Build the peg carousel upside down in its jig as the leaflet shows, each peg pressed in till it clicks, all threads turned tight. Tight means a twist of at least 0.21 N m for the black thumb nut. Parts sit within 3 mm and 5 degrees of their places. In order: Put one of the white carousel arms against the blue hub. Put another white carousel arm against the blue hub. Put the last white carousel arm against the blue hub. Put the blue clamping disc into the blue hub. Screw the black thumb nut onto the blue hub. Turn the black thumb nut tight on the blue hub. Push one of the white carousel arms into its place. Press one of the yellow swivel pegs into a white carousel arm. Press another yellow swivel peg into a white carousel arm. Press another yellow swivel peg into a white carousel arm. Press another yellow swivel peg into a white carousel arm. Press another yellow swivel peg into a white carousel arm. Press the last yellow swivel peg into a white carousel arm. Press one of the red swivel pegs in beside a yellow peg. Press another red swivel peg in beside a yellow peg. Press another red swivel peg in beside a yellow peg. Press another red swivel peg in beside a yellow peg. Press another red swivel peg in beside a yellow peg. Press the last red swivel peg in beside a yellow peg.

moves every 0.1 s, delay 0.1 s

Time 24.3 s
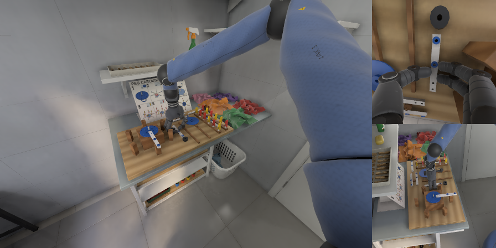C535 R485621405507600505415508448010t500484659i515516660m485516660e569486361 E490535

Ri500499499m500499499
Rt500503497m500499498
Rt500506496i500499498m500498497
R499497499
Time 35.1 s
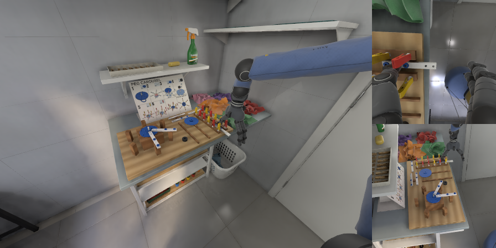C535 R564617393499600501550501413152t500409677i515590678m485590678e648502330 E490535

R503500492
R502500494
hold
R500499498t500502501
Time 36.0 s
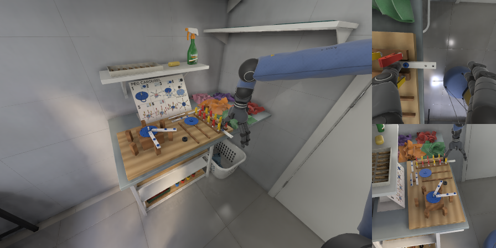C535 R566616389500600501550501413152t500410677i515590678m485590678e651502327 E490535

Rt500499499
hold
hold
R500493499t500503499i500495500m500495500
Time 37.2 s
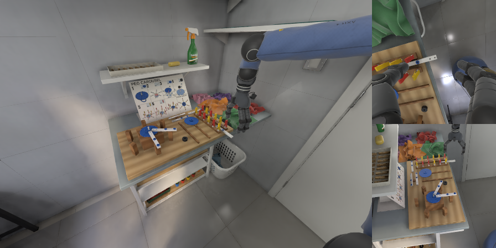C535 R565596391500600500515500401112t500428677i515564678m485563678e649493323 E490535

R496511505500537500500t500509500i500488500m500488500e499510509
R496516504500538500500t500509500i500488499m500488499e499512510
R496519504500537500500t500510500i500488494m500488494e499513510
R496520504501533500500t500509500i500488489m500488489e499514510
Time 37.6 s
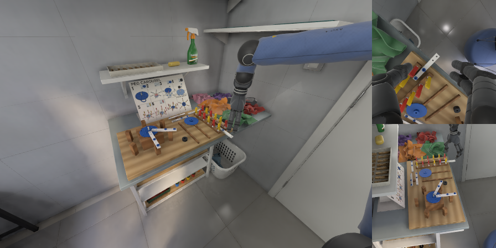C535 R564603394500600500455500411085t500439677i515547676m485547676e647497328 E490535

R497519504501530500500t500510500i500486484m500487484e500514509
R497516502500526500500t500509500i500489488m500489488e501513508
R497515502500523500500t500511493i500489492m500490492e501512507
R497514501501518500500t500512488i500491497m500490497e501511505
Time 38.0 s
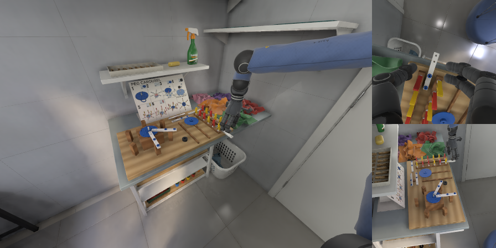C535 R563610395500600500426500432061t500449677i515533662m485533662e646501331 E490535

R498514501501514500500t500512485i500494499m500494499e501510504
R499511500500509500500t500513487i500495500m500495500
R499507500500505500500t500510492i500495500m500495500
R499503499t500508496
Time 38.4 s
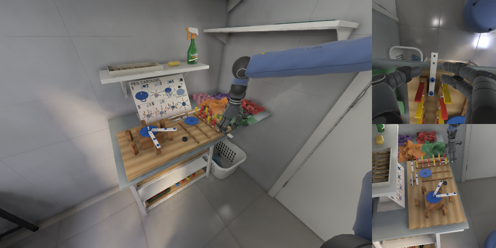C535 R562616396500600500415500447037t500466660i515525660m485525660e646504333 E490535

R499500499t500506499
Rt500505500
Rt500503500
Rt500504499i500497499m500497499
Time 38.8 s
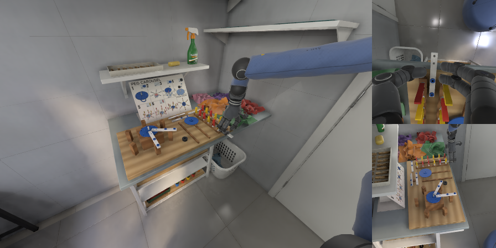C535 R562616396500600500415500448026t500473658i515522660m485522660e646504333 E490535

Rt500501500i500499500m500499500
Rt500503499i500497499m500497499
Rt500502501i500501501m500501501
hold
R500501499
R500504499i500501500
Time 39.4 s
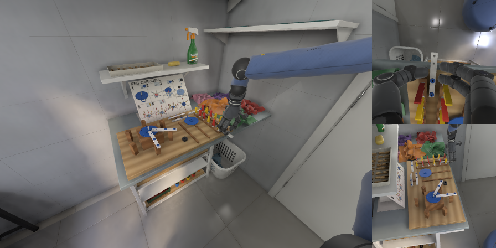C535 R562616396500600500415500448021t500477658i515520660m485520660e646504333 E490535

R500507499
R499508499
R499507499
R499505499
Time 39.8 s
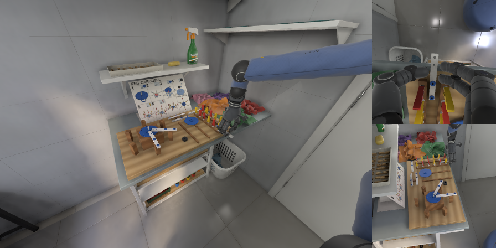C535 R563620396500600500415500448021t500477659i515521660m485521660e646506334 E490535

R499502499
R500501499
hold
hold
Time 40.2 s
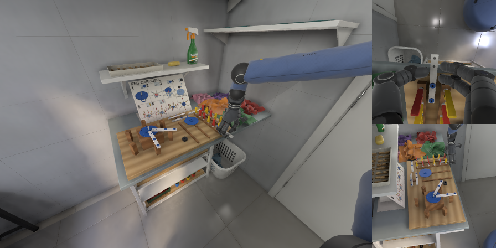C535 R563622396500600500415500448021t500477659i515521660m485521660e646507334 E490535

hold
Rt500505500i500495500m500495500
hold
Rt500505500i500495500m500495500
Rt500504500i500495500m500495500
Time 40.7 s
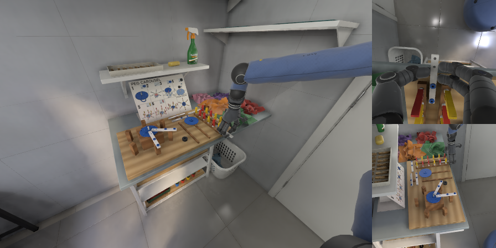C535 R563622396500600500415500448013t500481659i515518660m485517660e646507334 E490535

Ri500495500m500495500
Rt500503500i500495500m500495500
R499498499t500500499i500499499m500499499
Rt500502498i500499498m500498498
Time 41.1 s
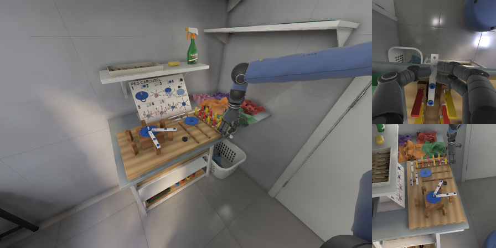C535 R563622396500600500415500448009t500483660i515514661m485514661e646507334 E490535

Rt500504496i500498497m500497497
R499497499
R499492499t500505497i500496499m500496498
R499485499
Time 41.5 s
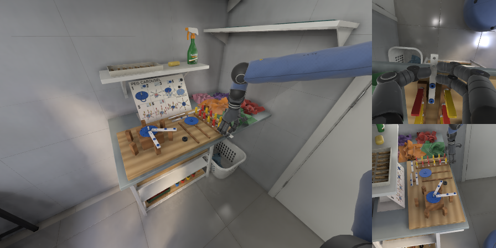C535 R563621396500600500415500448009t500483658i515514659m485514660e646507334 E490535

R496473498500499500500e499488495
R492461498500498500500e496481494
R485450498500497500500e490476496
R477447497500495499500e482470498
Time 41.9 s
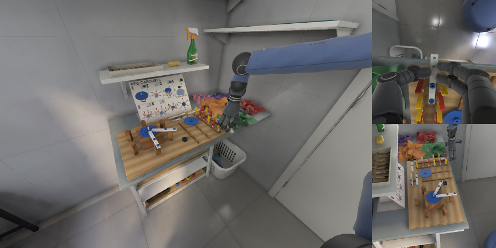C535 R561609396500600500416500446008t500483658i515514660m485514660e645502332 E490535

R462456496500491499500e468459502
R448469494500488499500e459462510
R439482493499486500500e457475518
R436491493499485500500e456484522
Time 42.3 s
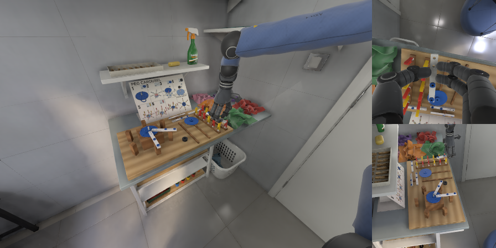C535 R543593394501600501424501435008t500483658i515514660m485514660e633486333 E490535

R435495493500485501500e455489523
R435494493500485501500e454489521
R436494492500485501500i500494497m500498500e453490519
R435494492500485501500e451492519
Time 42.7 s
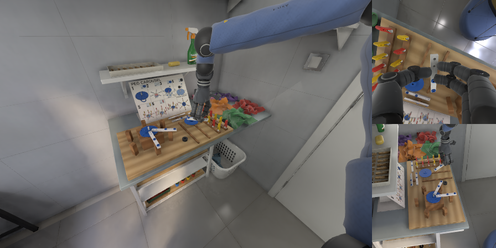C535 R517590392501600500440501420006t500484658i515515661m485510658e613479342 E490535

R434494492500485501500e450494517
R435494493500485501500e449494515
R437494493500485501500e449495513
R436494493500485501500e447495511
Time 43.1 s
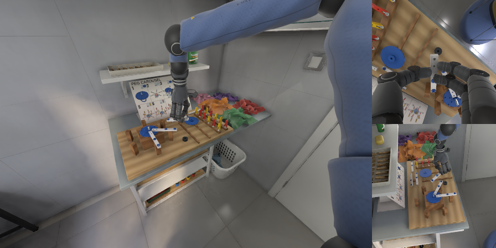C535 R490588389501600500459501409005t500484658i515515661m485509658e590474349 E490535

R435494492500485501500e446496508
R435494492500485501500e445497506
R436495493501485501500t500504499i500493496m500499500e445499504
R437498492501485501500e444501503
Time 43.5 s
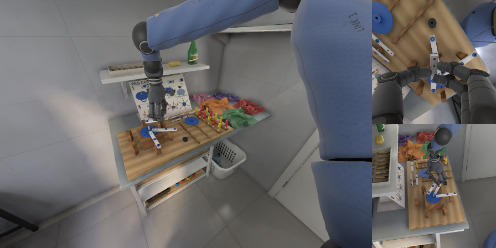C535 R463586386501600500480500402005t500484658i515515661m485509658e566471352 E490535

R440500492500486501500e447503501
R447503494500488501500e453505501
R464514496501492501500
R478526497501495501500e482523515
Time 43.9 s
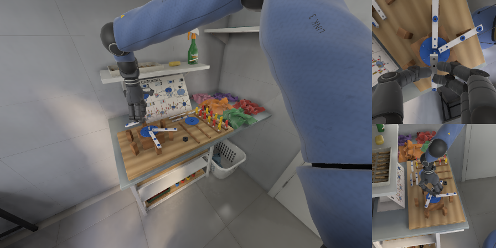C535 R440587384501600500499500400005t500484659i515515661m485508658e543471352 E490535

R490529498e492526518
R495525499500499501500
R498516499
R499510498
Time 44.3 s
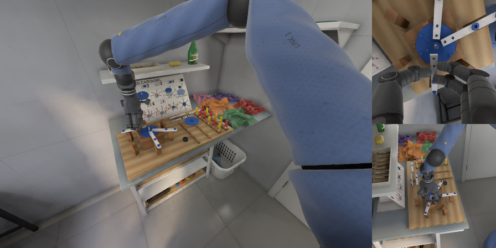C535 R435599384500600500502500400005t500484659i515515661m485508658e538479356 E490535

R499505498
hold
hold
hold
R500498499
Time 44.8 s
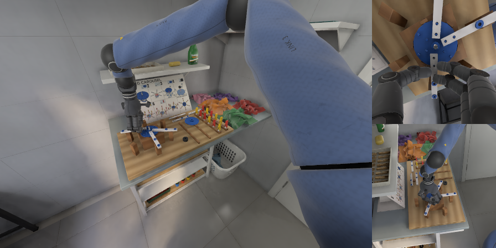C535 R435601384500600500502500400005t500484659i515515661m485508658e538481358 E490535

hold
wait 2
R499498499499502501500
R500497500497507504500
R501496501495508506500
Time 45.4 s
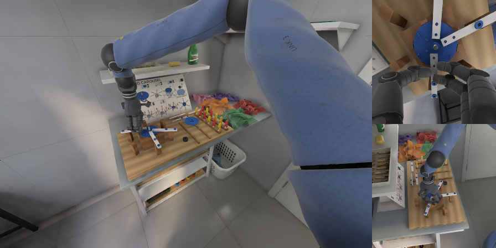C535 R435601384499600500501500400005t500484659i515515661m485508658e538482358 E490535

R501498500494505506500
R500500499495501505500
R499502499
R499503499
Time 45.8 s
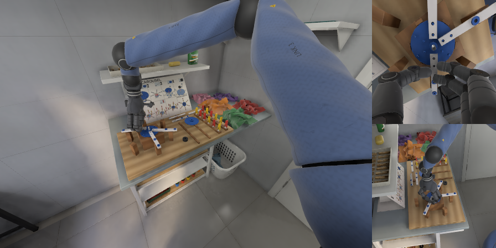C535 R435600384491599493494492400005t500484659i515515661m485508658e546486362 E490535

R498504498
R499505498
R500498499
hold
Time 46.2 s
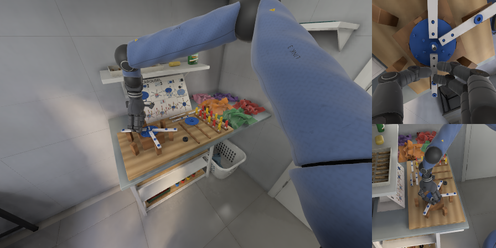C535 R435602384490599492494492400005t500484659i515514661m485508658e547488363 E490535

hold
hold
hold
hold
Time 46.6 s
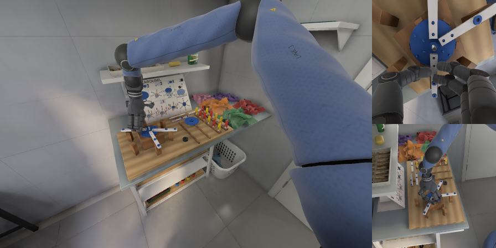C535 R436601384490599492494492400005t500484659i515514661m485508658e547488363 E490535

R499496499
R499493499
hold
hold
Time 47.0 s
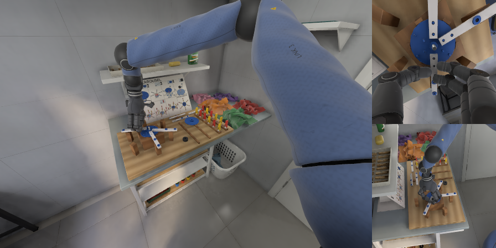C535 R435600384490599492494492400005t500484659i515514661m485508658e547487362 E490535

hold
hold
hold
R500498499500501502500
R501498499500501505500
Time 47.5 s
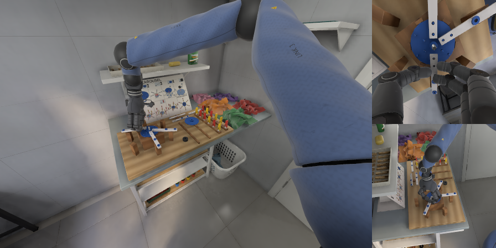C535 R435600384490599492494492401005t500484659i515514661m485508658e547487362 E490535

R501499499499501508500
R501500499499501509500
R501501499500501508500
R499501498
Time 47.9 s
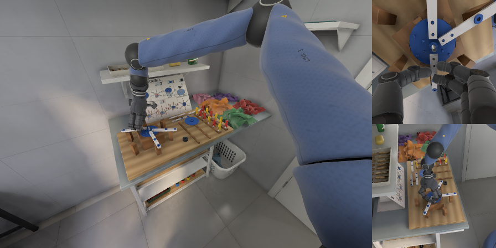C535 R436600384479598492494490401005t500484659i515514660m485508658e557491365 E490535

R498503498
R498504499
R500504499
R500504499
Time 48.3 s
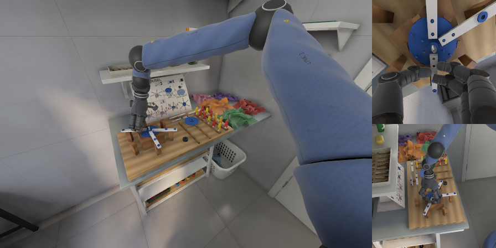C535 R436602384477597492494490401005t500484659i515514660m485508658e560493366 E490535

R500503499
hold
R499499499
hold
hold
